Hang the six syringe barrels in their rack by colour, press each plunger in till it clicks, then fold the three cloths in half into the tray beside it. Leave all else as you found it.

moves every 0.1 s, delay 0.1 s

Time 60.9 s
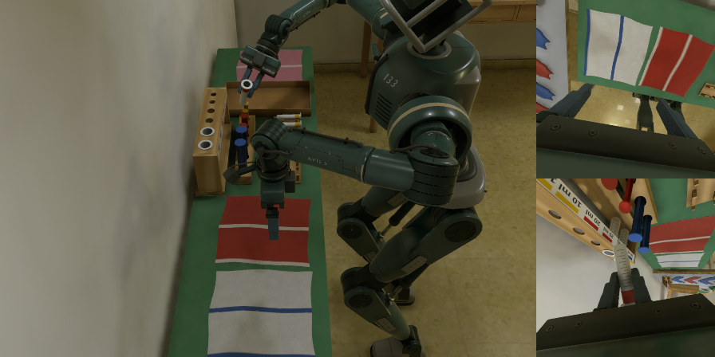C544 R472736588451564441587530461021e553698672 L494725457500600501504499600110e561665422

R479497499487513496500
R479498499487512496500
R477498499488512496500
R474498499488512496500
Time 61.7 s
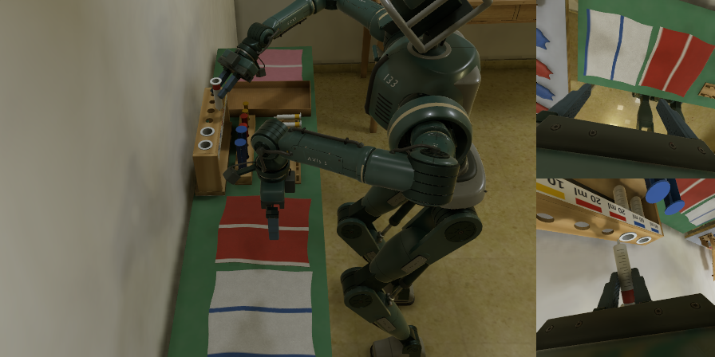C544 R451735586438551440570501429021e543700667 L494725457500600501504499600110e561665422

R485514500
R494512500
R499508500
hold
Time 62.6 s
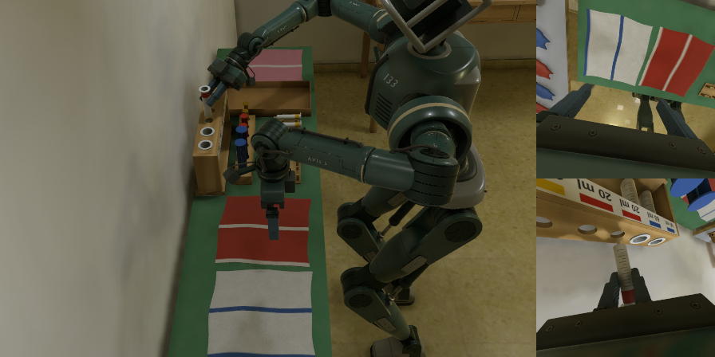C544 R444741586437550440569500428021e538703663 L494725457500600501504499600110e561665422

R501504500
R501504500
R501505500
R500505500
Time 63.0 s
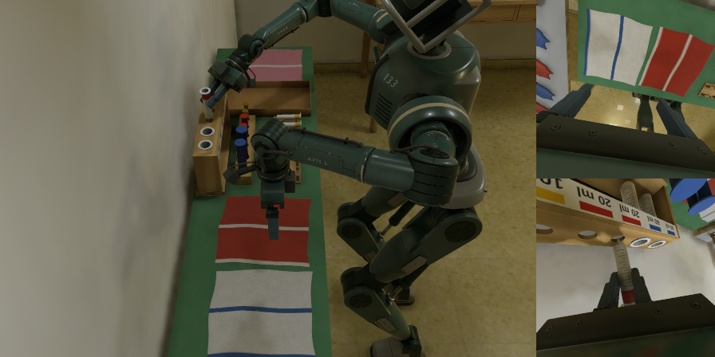C544 R444743586437550441568500427021e538704663 L494725457500600501504499600110e561665422

R500505500
R500505500
R500505500
R500505500
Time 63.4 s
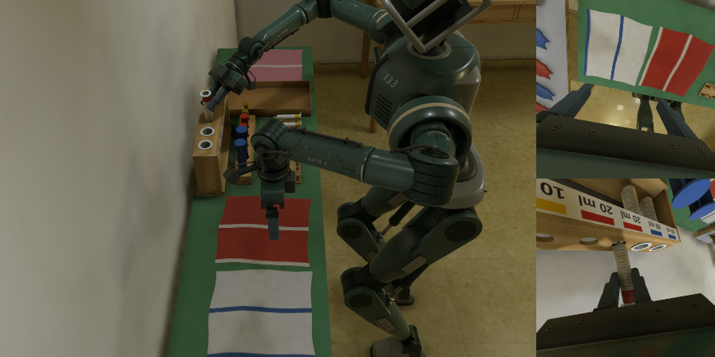C544 R444745586437550441568500427021e538704663 L494725457500600501504499600110e561665422

R500505500
R500506500
R500506500
R500506500
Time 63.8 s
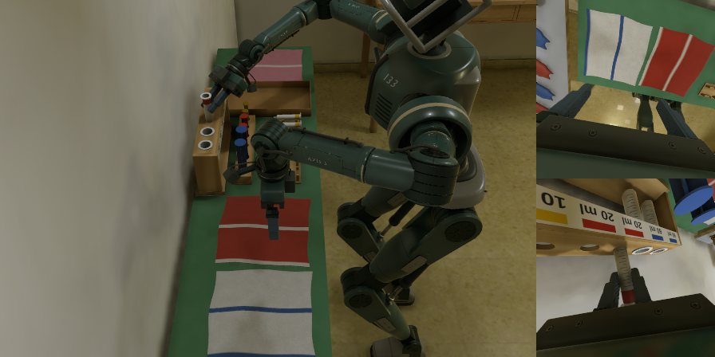C544 R445747586437550441568500427021e538705663 L494725457500600501504499600110e561665422

R500505500
R500506500
R500506500
R500505500
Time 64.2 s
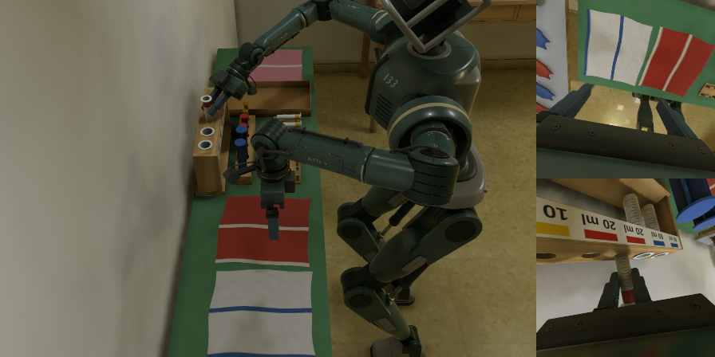C544 R445750586437550441568500427021e538706663 L494725457500600501504499600110e561665422

R500505500
R500506500
R500506500
R500505500
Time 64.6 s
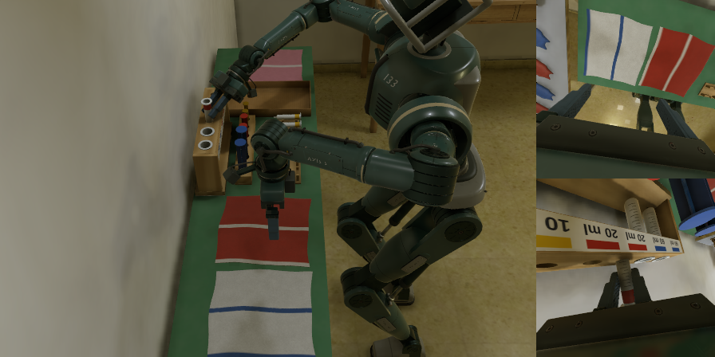C544 R444752586437550441568500427021e537708663 L494725457500600501504499600110e561665422

R500505500
R500506500
R500506500
R500504500
